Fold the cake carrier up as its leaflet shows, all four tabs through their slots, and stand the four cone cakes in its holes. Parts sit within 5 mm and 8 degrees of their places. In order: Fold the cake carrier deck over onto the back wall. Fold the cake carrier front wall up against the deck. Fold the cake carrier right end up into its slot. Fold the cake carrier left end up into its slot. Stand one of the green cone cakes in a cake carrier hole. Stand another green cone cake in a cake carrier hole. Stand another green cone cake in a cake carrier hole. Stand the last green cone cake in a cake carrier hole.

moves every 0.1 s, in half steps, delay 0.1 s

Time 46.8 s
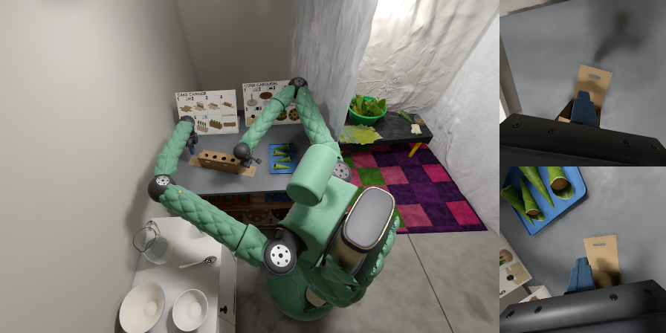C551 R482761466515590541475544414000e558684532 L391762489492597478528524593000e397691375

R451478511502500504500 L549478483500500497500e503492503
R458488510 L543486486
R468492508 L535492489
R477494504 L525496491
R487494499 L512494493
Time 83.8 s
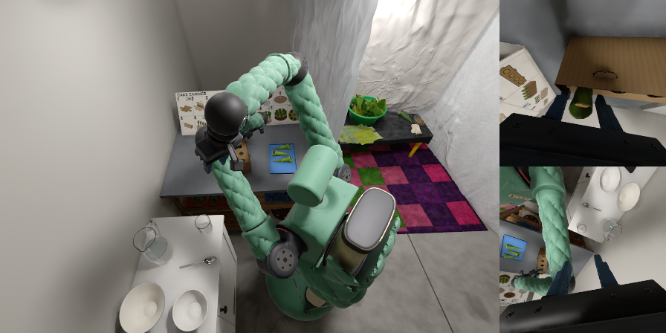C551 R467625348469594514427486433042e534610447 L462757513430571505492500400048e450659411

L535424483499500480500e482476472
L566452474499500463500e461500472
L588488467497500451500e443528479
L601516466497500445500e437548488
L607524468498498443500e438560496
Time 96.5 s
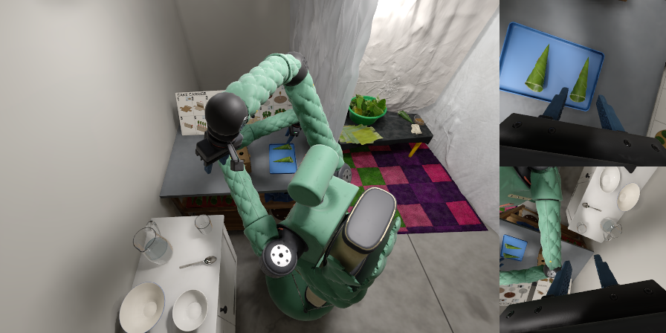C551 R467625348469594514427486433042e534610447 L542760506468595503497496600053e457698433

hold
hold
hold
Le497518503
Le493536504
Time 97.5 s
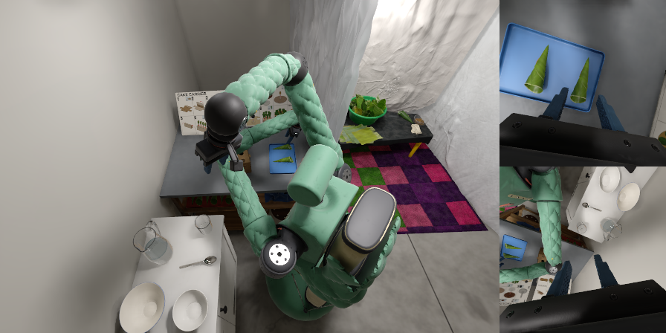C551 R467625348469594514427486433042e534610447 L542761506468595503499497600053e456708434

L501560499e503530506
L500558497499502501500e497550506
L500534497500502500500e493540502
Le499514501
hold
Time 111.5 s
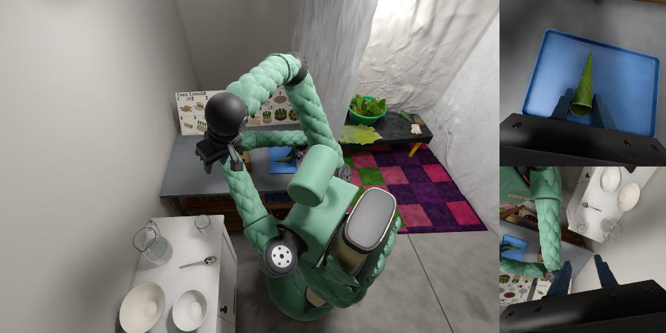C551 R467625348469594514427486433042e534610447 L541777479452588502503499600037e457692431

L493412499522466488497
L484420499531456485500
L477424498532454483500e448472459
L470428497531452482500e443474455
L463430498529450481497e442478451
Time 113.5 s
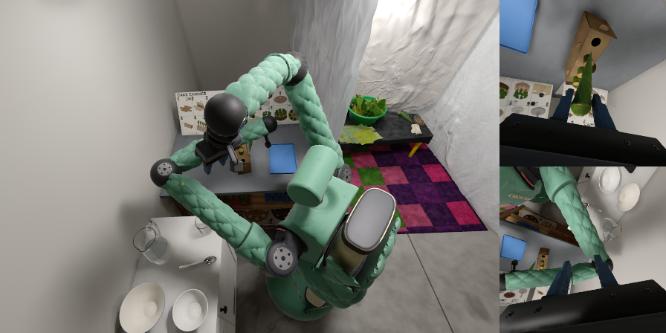C551 R467625348469594514427486433042e534610447 L484719475455577546413474458034e408669377

L448526476528450491500e478522479
L464562483525452491500
L484582493522460494500e499524521
L496570499515470495500e513494521
L503532497e510490510
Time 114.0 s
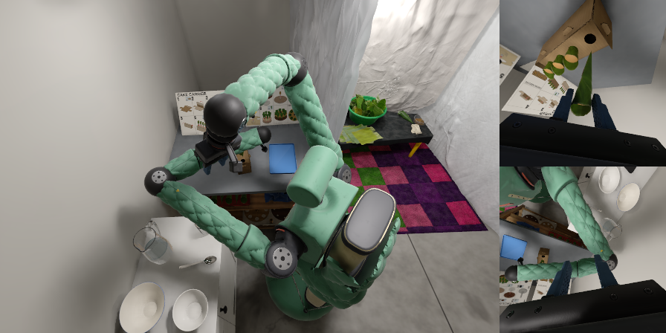C551 R466625348469594514427486433042e534610447 L470729469441569543439497421034e403673373

hold
hold
hold
L501508501504500507500
L503522503507500512500
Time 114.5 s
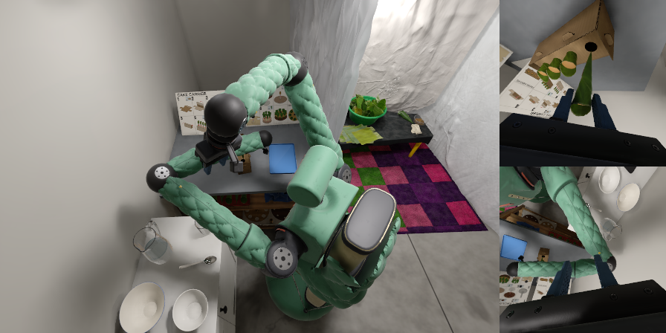C551 R467625347469594514427486433042e534610447 L470734469440568541444500417034e405671374

L504544501506500508500
L504566501e495538523
L503576500e495540523
L501574499
L503554497
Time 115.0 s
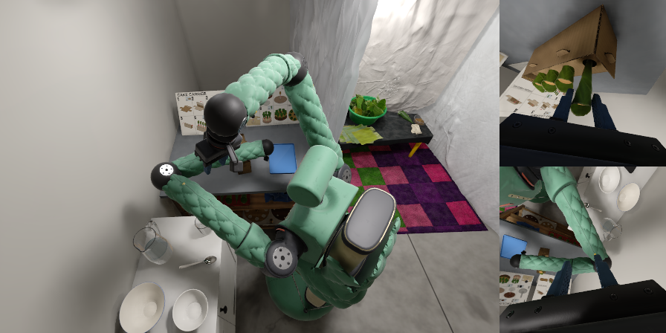C551 R467625348469594514427486433042e534610447 L470748469436563544444500417034e406677380

L504532498
L503514500
L503506500
hold
hold
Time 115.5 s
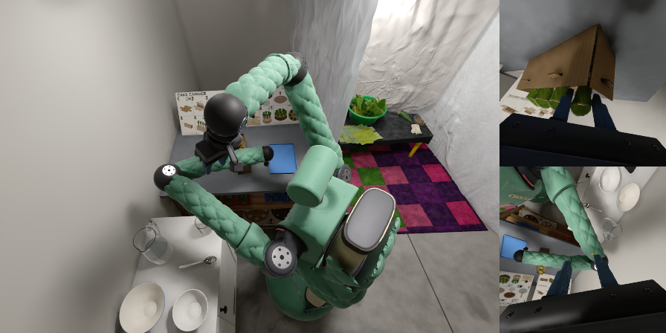C551 R467625348469594514427486433042e534610447 L470757469436563544444500417034e405682383

hold
L503498500500500500514
hold
hold
hold
L503474500
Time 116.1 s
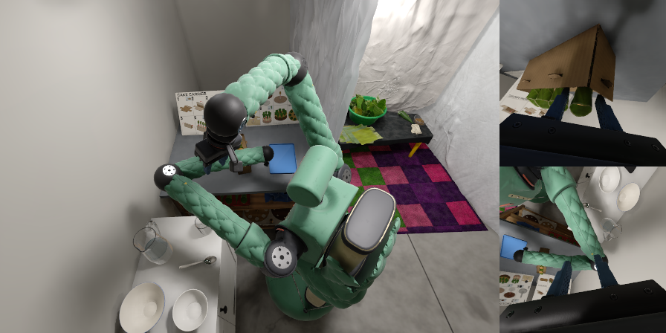C551 R466625348469594514427486433042e534610447 L470757469436563544444500417048e405682383

L501432499e502466477
L510404493e506448470
L525396485e510448474
L540410475499500501522e515456487
L554426466e520460497
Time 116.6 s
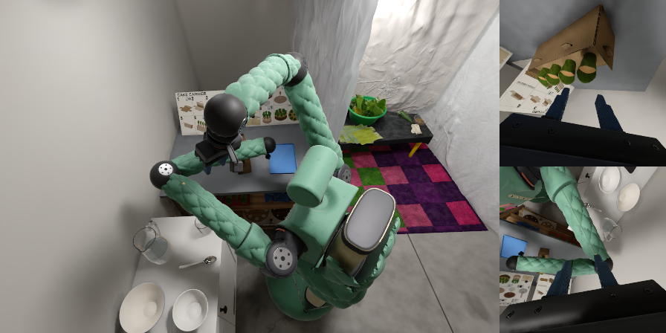C551 R467625347469594514427486433042e535610447 L474737467436563544444500417048e407672378

L547450470e516472501
L524478487
hold
hold
hold
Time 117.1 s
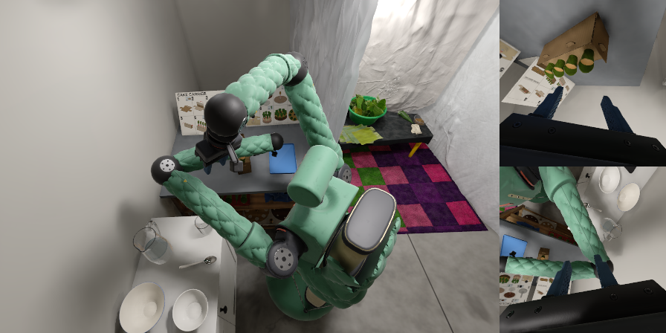C551 R467625348469594514427486433042e534610447 L481729462436563544444500417070e411665378

hold
L504496498
hold
hold
hold
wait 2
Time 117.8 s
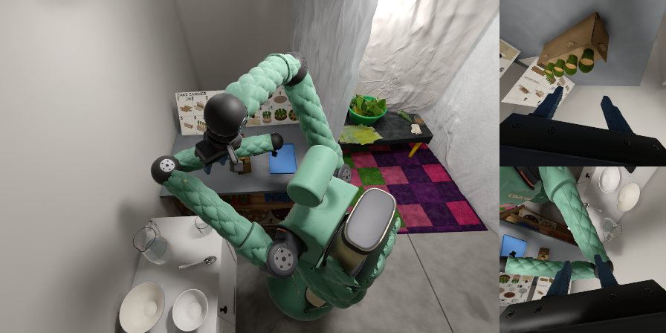C551 R466625348469594514427486433042e534610447 L481729462436563544444500417070e411665378

L504498501
hold
hold
hold
hold
hold
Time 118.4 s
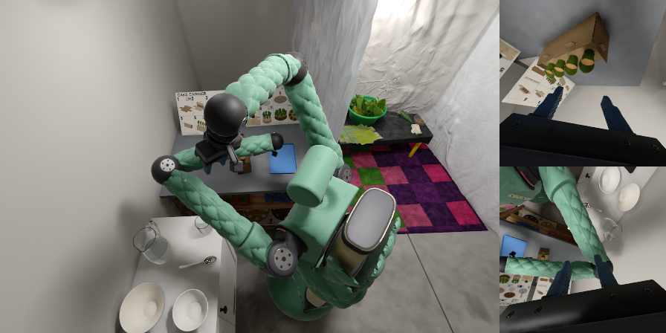C551 R467625348469594514427486433042e534610447 L481729462436563544444500417070e411665379

hold
hold
hold
hold
hold
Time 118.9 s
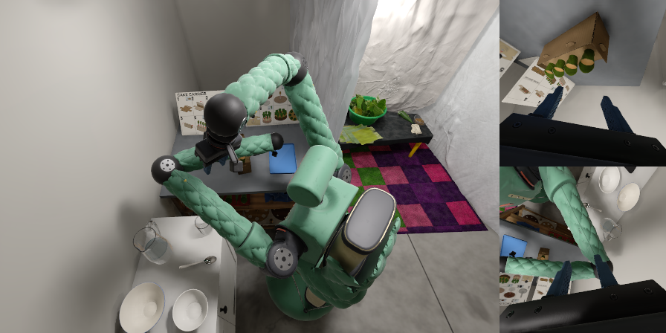C551 R467625348469594514427486433042e534610447 L481729462436563544444500417070e411665379

done
